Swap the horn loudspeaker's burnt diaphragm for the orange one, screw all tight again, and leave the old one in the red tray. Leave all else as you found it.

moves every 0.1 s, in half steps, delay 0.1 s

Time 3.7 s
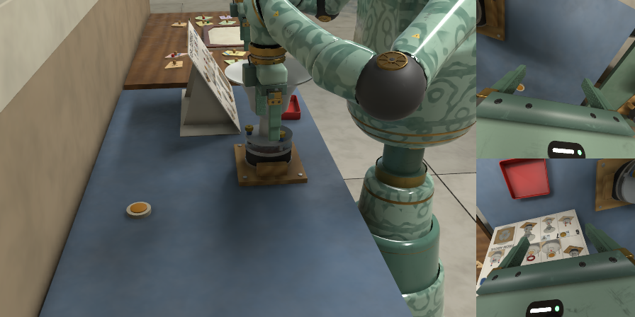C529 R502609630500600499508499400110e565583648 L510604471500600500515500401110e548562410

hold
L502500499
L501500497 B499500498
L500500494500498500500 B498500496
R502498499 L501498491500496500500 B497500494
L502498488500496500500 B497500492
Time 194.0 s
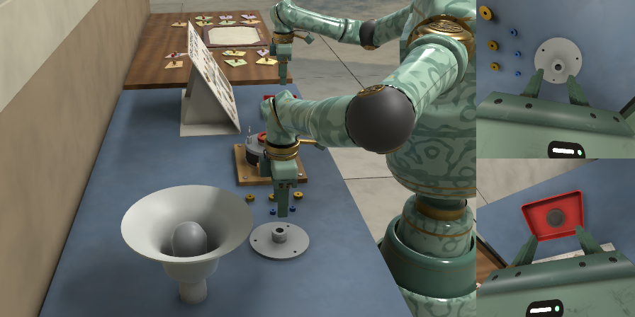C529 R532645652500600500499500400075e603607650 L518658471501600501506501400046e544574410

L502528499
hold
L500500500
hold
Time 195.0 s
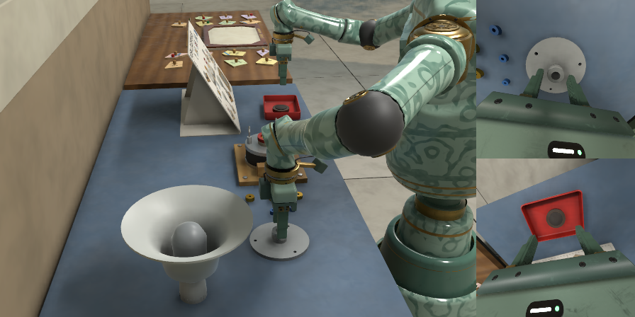C529 R532645652500600500499500400075e603607650 L518667471500600500506500400046e542576411

L500524500
L500518500
L502510499
hold
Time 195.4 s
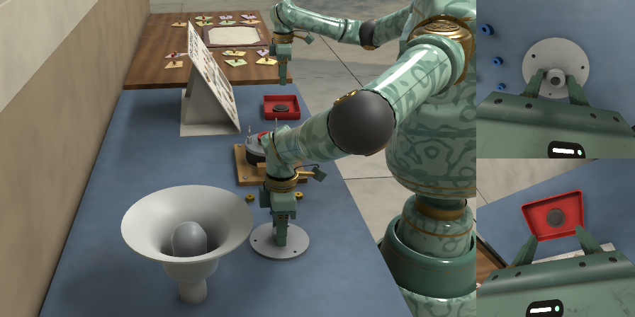C529 R532645652500600500499500400075e603607650 L518671470500600500506500400046e540576413

L500500500
L500500500500500500460
L500500500500500500460
L502498499500500500460
L502498499500500500490
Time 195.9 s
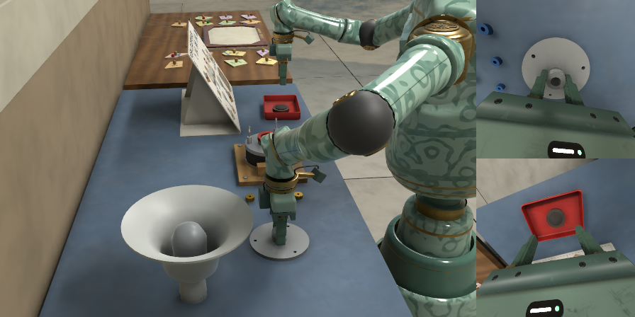C529 R532645652500600500499500400075e603607650 L518671470500600500506500400033e540576413

L500498500500500500490
L500498500500500500490
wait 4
L502482499
L502462499
L501444502
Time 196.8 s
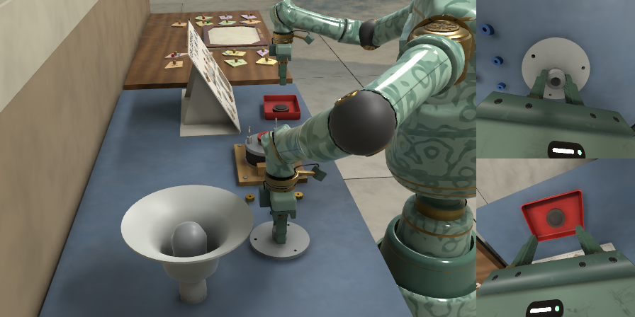C529 R532645652500600500499500400075e603607650 L518668470500600500506500400033e542575412

L503428501
L500406506
L501390514
L502384532
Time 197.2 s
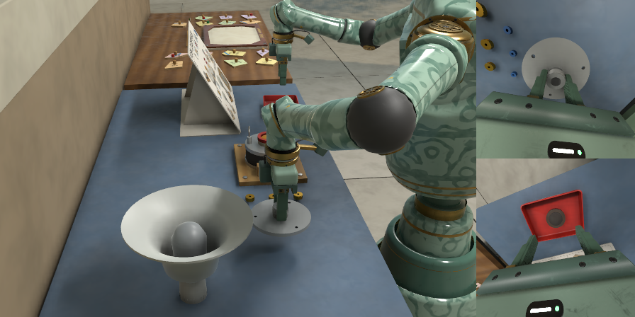C529 R532645652500600500499500400075e603607650 L518649472500600500506500400033e547572408

L502392553
L499422584e430460552
L498456608
L497480622
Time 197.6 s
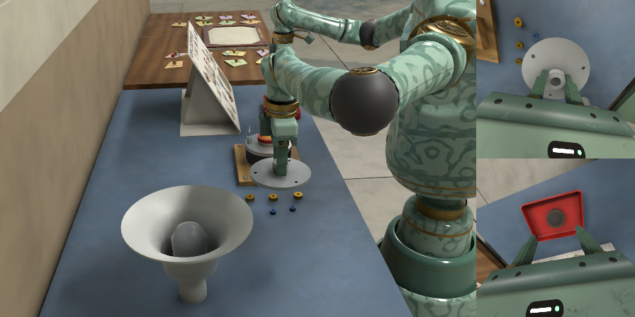C529 R532645652500600500499501400075e603607650 L518633487500600499506499400033e535565418

L498492630
L499496632502500499500
L501498631
L501498631
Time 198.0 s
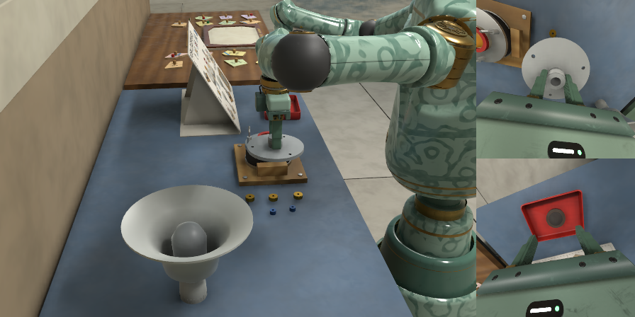C529 R532645652500600501499501400075e603607650 L517632514500600499506499400033e518560443

L501498631
L499498632
L498500630
L498506626
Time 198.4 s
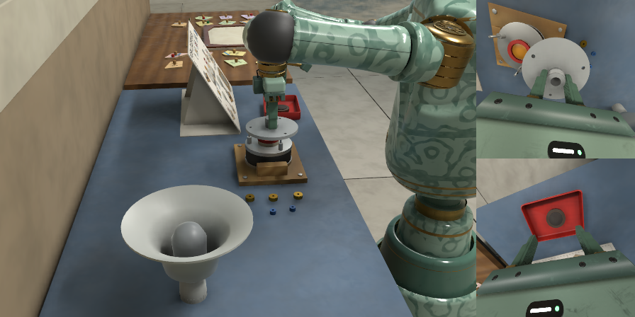C529 R532645652500600501499501400075e603607650 L517633540500600499506499400033e511558470

L500516614
L501526579
L502530542
L500520515
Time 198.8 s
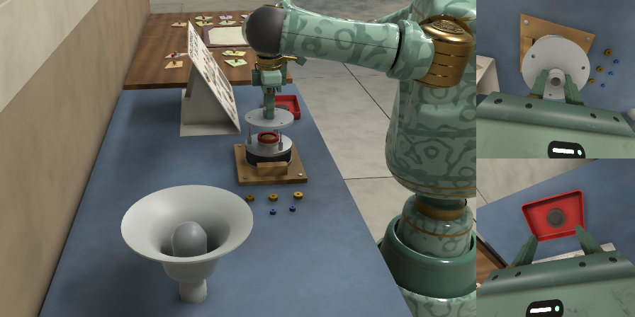C529 R532645652500600500499500400075e603607650 L517638558500600499506499400033e512562487

L501508504502500499500
hold
hold
hold
hold
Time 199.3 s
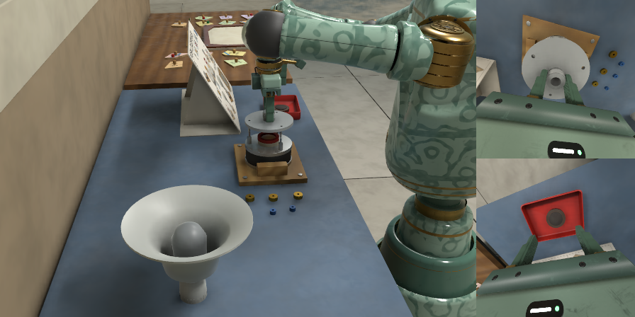C529 R532645652500600500499500400075e603607650 L517639558500600500506500400033e512563488

hold
L500504500
L500510500500498500500
L499514498
L501514497
L502508499
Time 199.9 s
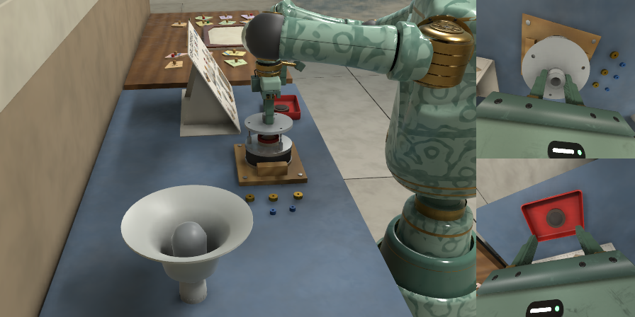C529 R532645652500600500499500400075e603607650 L516641558500600500507500400033e512565488

hold
L500498500
hold
hold
hold
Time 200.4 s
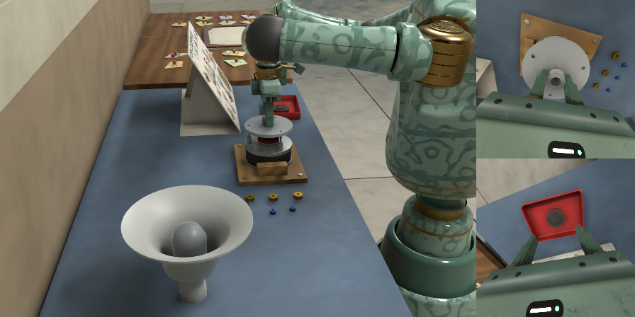C529 R532645652500600500499500400075e603607650 L516642558500600500507500400033e512566488

L502506499
L502514499
L502520499
L500520500
L500520500
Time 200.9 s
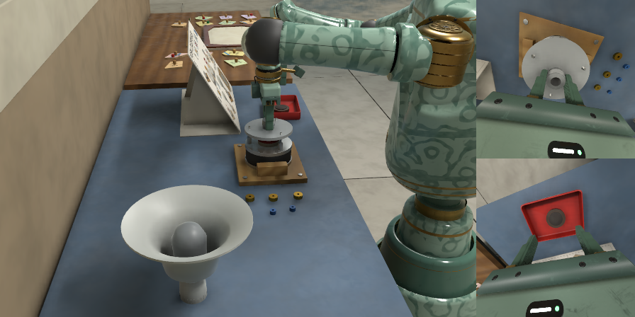C529 R532645652500600500499500400075e603607650 L517646558500600500507500400033e512568489

L500516500
L502510499
hold
hold
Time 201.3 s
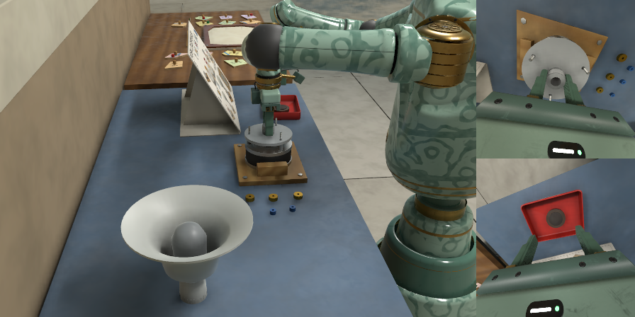C529 R532645652500600500499500400075e603607650 L517649558500600500507500400033e512570489

L499502498500500500513
hold
L502500499
hold
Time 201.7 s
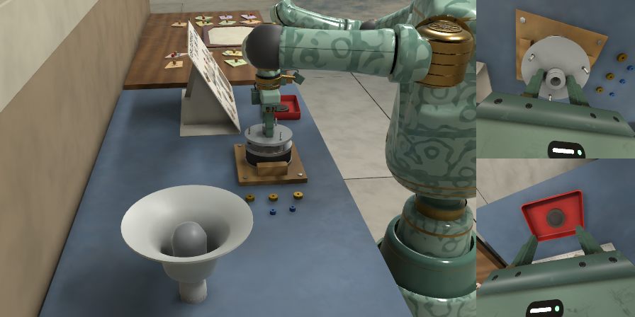C529 R532645652500600500499500400075e603607650 L516649558500600500507500400046e512570489

hold
hold
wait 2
L500484500
L500466500
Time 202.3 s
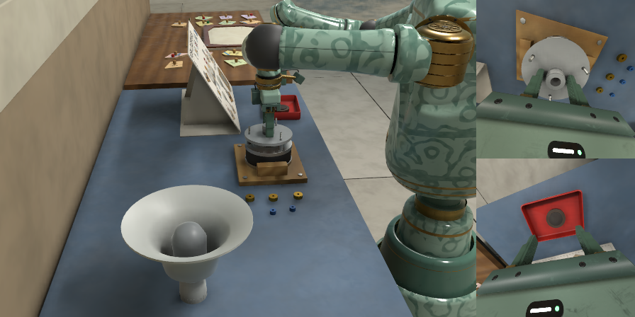C529 R532645652500600500499500400075e603607650 L517648558500600500507500400046e512569489

L502450499
L501442491
L489450451
L477466406500500500483
